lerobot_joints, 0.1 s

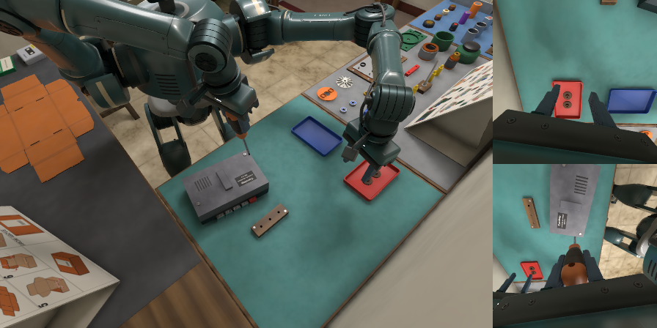R joints 148 5 -123 94 -21 68 120, 355 46 227, -8 17 -98, -88 -47 -1, 31. L joints 105 49 -98 86 -80 94 -48, 512 285 111, 0 0 -100, -100 -9 0, 55. Torso joints 264. Base. Camera 756 -77 676, -53 18 -83, 39 92 -5
{"right_j1.pos": 148.4, "right_j2.pos": 5.4, "right_j3.pos": -122.8, "right_j4.pos": 94.1, "right_j5.pos": -20.8, "right_j6.pos": 67.7, "right_j7.pos": 120.1, "right_grip.pos": 29, "left_j1.pos": 105.1, "left_j2.pos": 48.8, "left_j3.pos": -97.8, "left_j4.pos": 86.3, "left_j5.pos": -80.3, "left_j6.pos": 94.4, "left_j7.pos": -47.7, "left_grip.pos": 50, "t1.pos": 263.6, "forward.pos": 0.0, "left.pos": 0.0, "turn_left.pos": 0.0}

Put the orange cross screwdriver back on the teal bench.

{"right_j1.pos": 145.2, "right_j2.pos": 10.9, "right_j3.pos": -125.0, "right_j4.pos": 95.1, "right_j5.pos": -19.8, "right_j6.pos": 63.5, "right_j7.pos": 120.2, "right_grip.pos": 0, "left_j1.pos": 105.1, "left_j2.pos": 48.5, "left_j3.pos": -96.8, "left_j4.pos": 86.5, "left_j5.pos": -78.7, "left_j6.pos": 94.5, "left_j7.pos": -47.4, "left_grip.pos": 50, "t1.pos": 263.6, "forward.pos": -0.2, "left.pos": 0.0, "turn_left.pos": 0.0}
